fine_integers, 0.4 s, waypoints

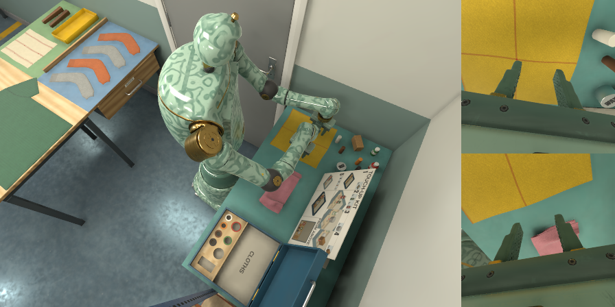R 428 -24 96, -1 1 -100, 83 -56 -1, 50. L 528 116 97, 0 1 -100, 82 -57 0, 50. Base. Camera 222 -628 1288, -10 43 -90, 99 12 -6
42782,-2357,9619,-27650,-14617,-15,5027,52779,11586,9656,-27782,-14573,-84,4971,0,0,0

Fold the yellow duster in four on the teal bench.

42684,-2398,9739,-27645,-14615,-48,5027,52693,11530,9706,-27790,-14574,-138,4971,73,469,1381
